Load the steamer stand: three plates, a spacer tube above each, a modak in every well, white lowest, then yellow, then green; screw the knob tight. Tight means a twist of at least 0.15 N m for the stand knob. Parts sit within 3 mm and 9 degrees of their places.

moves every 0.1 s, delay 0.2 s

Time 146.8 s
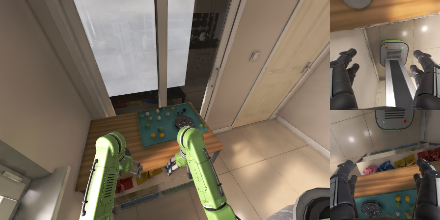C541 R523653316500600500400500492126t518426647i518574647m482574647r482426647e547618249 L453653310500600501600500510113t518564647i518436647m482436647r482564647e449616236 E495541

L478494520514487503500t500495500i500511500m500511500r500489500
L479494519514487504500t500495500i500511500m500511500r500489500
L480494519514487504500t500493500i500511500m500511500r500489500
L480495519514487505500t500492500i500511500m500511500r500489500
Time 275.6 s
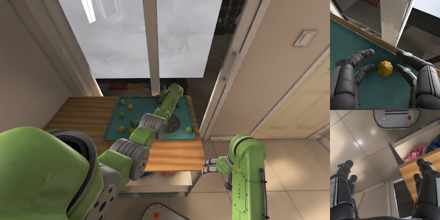C546 R562650294500600500409500542126t518426647i518574647m482574647r482426647e550615223 L493656438463570561586500552044t518530647i518470646m482470647r482530647e487604328 E525546

Lt500493498i500511497m500511497r500489497
L500499498t500490497i500514496m500516495r500484495
Lt500489497i500515496m500517495r500483495
Li500509497
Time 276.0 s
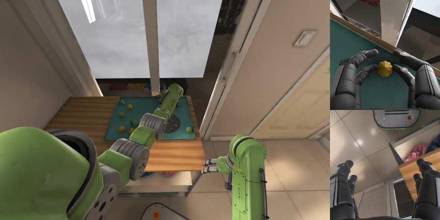C546 R562650294500600500409500542126t518426647i518574647m482574647r482426647e550615223 L493656438463570561586500552024t518521645i518481645m482477646r482523646e487604328 E525546

Lt500498499
L500499499i500501500
hold
hold
L500492499
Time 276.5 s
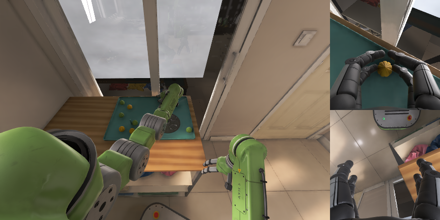C546 R562650294500600500409500542126t518426647i518574647m482574647r482426647e550615223 L493656438463570561586500552004t518512643i518492642m482478646r482523646e487604328 E525546

L498483498500498500500
L493470494500494500500
L485463488499491500500
L473467481500488500500
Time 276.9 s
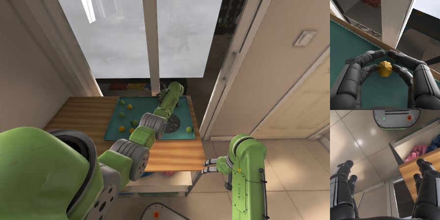C546 R562650294500600500409500542126t518426647i518574647m482574647r482426647e550615223 L492651437462570560585500553004t518512643i518492642m482478646r482523646e487603328 E525546

L462477475500485500500
L455487471499484500500
L454492470499483500500
L454496469500483501500
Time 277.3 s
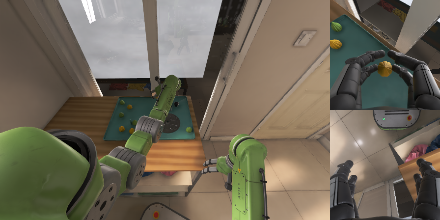C546 R562650294500600500409500542126t518426647i518574647m482574647r482426647e550615223 L479639429453571552574499568004t518512643i518492642m482478646r482523646e483604324 E525546

L454496469500483501500
L454496469499483501500
L454496469499483501500
L454496469499484501500
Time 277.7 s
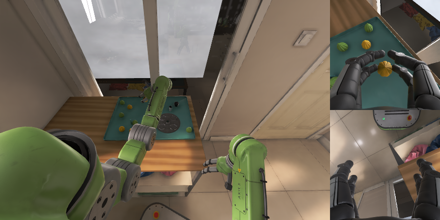C546 R563650294500600500409500542126t518426647i518574647m482574647r482426647e550615223 L459637415442571540556499583004t518512643i518492642m482478646r482523646e477609318 E525546

L453496469499484500500
L453496469499483500500
L454496469499483501500
L454496469499483501500
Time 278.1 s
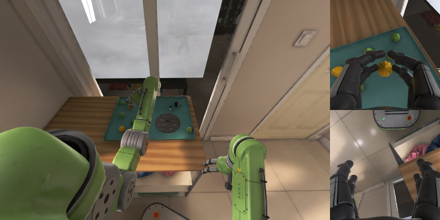C546 R563650294500600500409500542126t518426647i518574647m482574647r482426647e550615223 L440636402435571525535499594004t518512643i518492642m482478646r482523646e469612314 E525546

L454496469500483501500
L454495469500484501500
L454495469499484500500
L454496469499483500500
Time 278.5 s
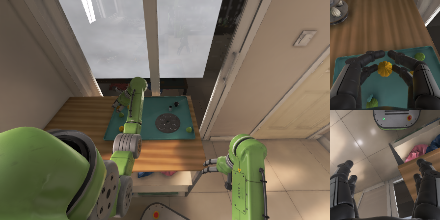C546 R563650294500600500409500542126t518426647i518574647m482574647r482426647e550615223 L420635389430571509512499599004t518512643i518492642m482478646r482523646e462613310 E525546

L454496469500483501500
L453496469500484501500
L454495469499484500500
L455495468499484500500
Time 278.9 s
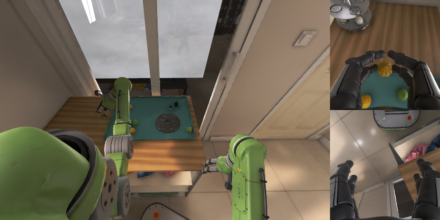C546 R563650294500600500409500542126t518426647i518574647m482574647r482426647e550615223 L400633376430571492488499599004t518512643i518492642m482478646r482523646e455612308 E525546

L455495469500484500500
L454495469500484501500
L455495469500486501500
L455495469500489501500
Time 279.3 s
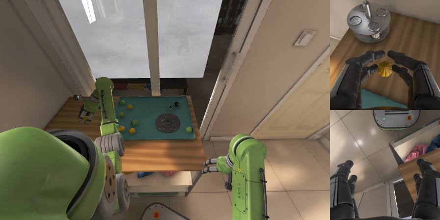C546 R563650294500600500409500542126t518426647i518574647m482574647r482426647e550615223 L380631362434571476465500594004t518512643i518492642m482478646r482523646e446610308 E525546

L455495469500493500500
L458495470500497500500
L462495473
L472496480500500501500
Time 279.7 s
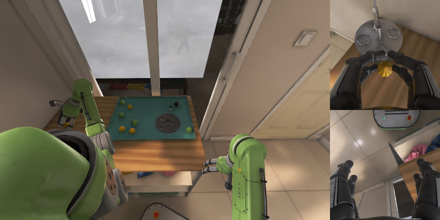C546 R563650294500600500409500542126t518426647i518574647m482574647r482426647e551615223 L361630349439571466452500588004t518512643i518492642m482478646r482523646e436609307 E525546

L482497487
L492498493
hold
hold
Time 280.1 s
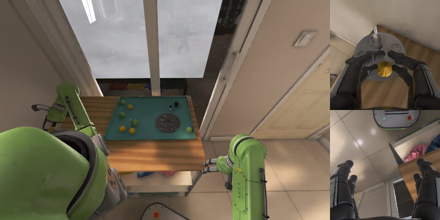C545 R563650294500600500409500542126t518426647i518574647m482574647r482426647e551615223 L350629342438571466452500587004t518512643i518492642m482478646r482523646e431609304 E525546

hold
hold
L501499499
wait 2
L501503498
L501508497
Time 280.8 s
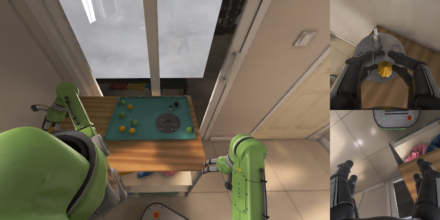C545 R563650294500600500409500542126t518426647i518574647m482574647r482426647e551615223 L350629342438571466452500588004t518512643i518492642m482478646r482523646e431610304 E525546

L501512497
L501513497
L501513498
L501510498
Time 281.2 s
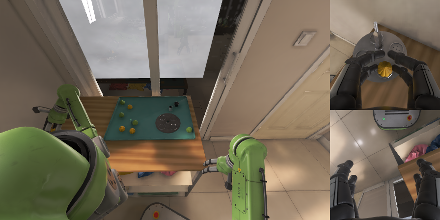C545 R563650294500600500409500542126t518426647i518574647m482574647r482426647e551615223 L350632341438571466452500588004t518512643i518492642m482478646r482523646e431611303 E525546

L501505499
hold
hold
hold
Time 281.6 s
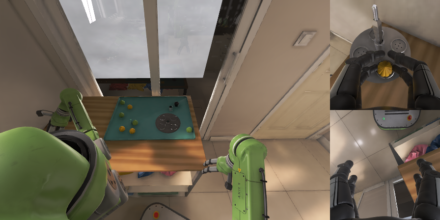C546 R563650294500600500409500542126t518426647i518574647m482574647r482426647e551615223 L350637341438571466452500588004t518512643i518492642m482478646r482523646e432614302 E525546

Lt500512504i500493503m500496500r500504500
hold
Lt500510502i500493502m500497499r500503499
Lt500508501i500494502m500496500r500504500
Lt500506500i500494501m500496500r500504500
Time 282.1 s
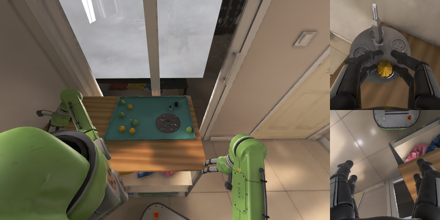C545 R563650294500600500409500542126t518426647i518574647m482574647r482426647e551615223 L350637341438571466452500588018t518521646i518488644m482475646r482525646e432614302 E525546

Li500494501m500497501r500503501
Li500494501
Li500494501
Li500494501
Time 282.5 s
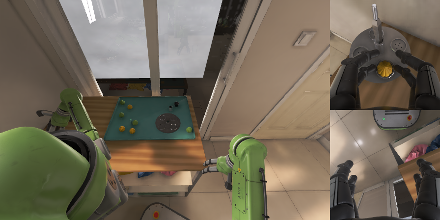C545 R563650294500600500409500542126t518426647i518574647m482574647r482426647e551615223 L350637341438571466452500588033t518529647i518481646m482471646r482529646e432614302 E525546

Li500495500
Li500495500
hold
L500498499
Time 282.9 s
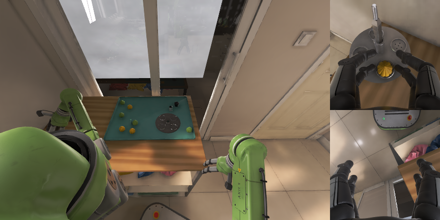C545 R563650294500600500409500542126t518426647i518574647m482574647r482426647e551615223 L350637341438571466452500588040t518529647i518474647m482471647r482530647e432614302 E525546

L501492499
L503486502502499498500
L510481513504499493500
L517481524506500489500
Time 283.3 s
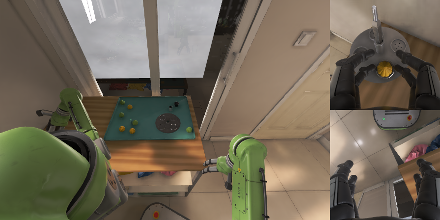C546 R563650294500600500409500542126t518426647i518574647m482574647r482426647e551615223 L350636341438571466452500588043t518529647i518471647m482471647r482530647e432613302 E525546

L523489533508500486500
L527498538509499484500
L530504538510498484500
L534507535510497484500
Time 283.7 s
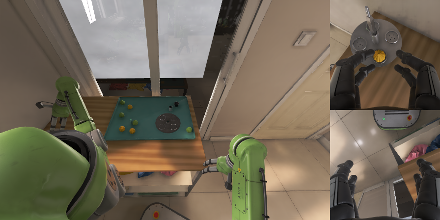C545 R563650294500600500409500542126t518426647i518574647m482574647r482426647e551615223 L357630351449581472451500587043t518529647i518471647m482471647r482530647e429604308 E525546

L539509531510496484500
L542509527510494486500
L545510525509492488500e508496507
L545511524508491489500e509496506
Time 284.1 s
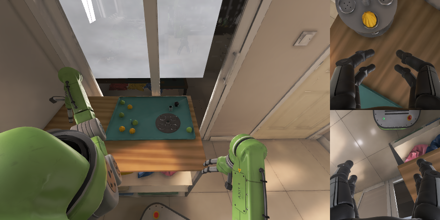C546 R563650294500600500409500542126t518426647i518574647m482574647r482426647e551615223 L372633367471594482447500585043t518529647i518471647m482471647r482530647e428597315 E525546

L544511526507489490500e510498508
L543511528507486492500e510501510
Re500499501 L542510530506484494500e511505514
L541509531505483496500
